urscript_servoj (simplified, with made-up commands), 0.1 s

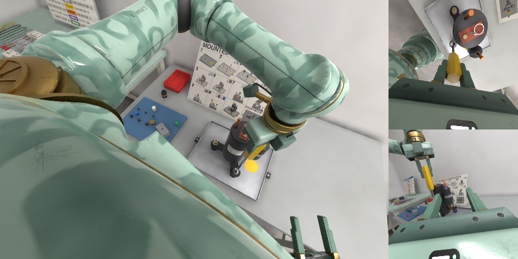R joints -34 12 3 113 150 -62 74, 293 -162 215, 68 69 25, 71 -70 1, 60. L joints 95 22 -95 121 121 -104 15, 331 46 295, 0 1 -100, 89 -45 0, 29. Torso joints 404. Base. Head 44 59. Camera 93 47 665, 37 36 -86, 69 -72 0
right: servoj([-0.5902, 0.2007, 0.0607, 1.9657, 2.6266, -1.0816, 1.2900])
right: rq_move(116)
left: servoj([1.6634, 0.3881, -1.6618, 2.1173, 2.1054, -1.8072, 0.2615])
left: rq_move(189)
set_torso([0.404])
set_base([0.000, 0.000, 0.0000])
set_head([0.7683, 1.0304])

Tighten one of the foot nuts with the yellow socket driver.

right: servoj([-0.5881, 0.1994, 0.0600, 1.9592, 2.6290, -1.0855, 1.2877])
left: servoj([1.5877, 0.3930, -1.5911, 2.1173, 2.1129, -1.9049, -0.1933])
left: rq_move(196)
set_torso([0.405])
set_base([0.000, 0.000, -0.0004])
set_head([0.7658, 1.0294])
